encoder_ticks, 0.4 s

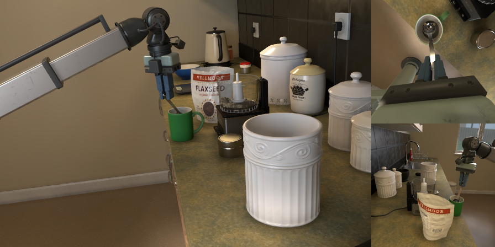R joints -55 110 172 183 3 -107 137, 504 677 165, -1 7 -100, 99 16 0, 12. Camera 1235 -114 433, -61 72 -32, 78 62 -9
1417,3300,172,183,2081,830,3608,12

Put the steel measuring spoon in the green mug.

1383,3268,190,201,1994,771,3613,0
